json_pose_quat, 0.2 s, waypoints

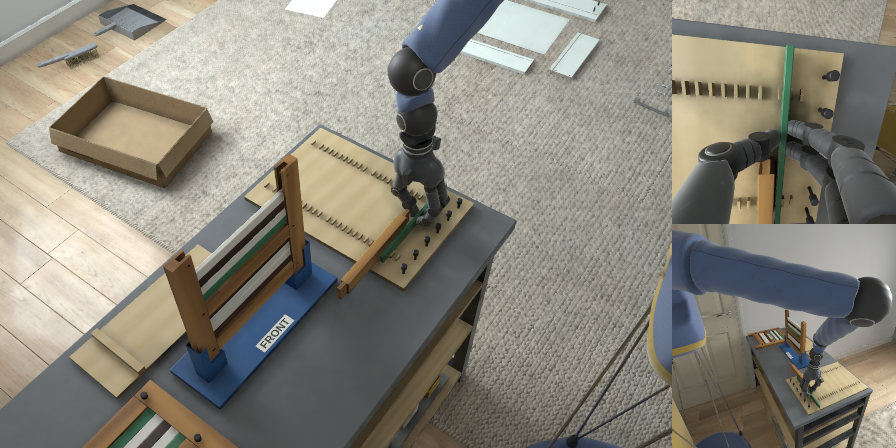R 622 -241 37, -11 1 -99, -99 12 11, 4, tips 0 -15 176, 15 12 178, -15 11 178. Base. Camera 262 712 1189, 33 -55 -76, -87 -49 -2
{"arm": {"position": [0.622, -0.241, 0.037], "rotation": [0.035, 0.661, -0.748, -0.040], "gripper": 0.004, "thumb": [0.000, -0.015, 0.176], "index": [0.015, 0.012, 0.178], "middle": [-0.015, 0.011, 0.178]}, "base": [0.000, 0.000, 0.000]}

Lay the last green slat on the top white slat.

{"arm": {"position": [0.623, -0.242, 0.054], "rotation": [0.034, 0.661, -0.748, -0.040], "gripper": 0.000, "thumb": [0.000, 0.008, 0.164], "index": [0.015, -0.005, 0.170], "middle": [-0.015, -0.007, 0.169]}}
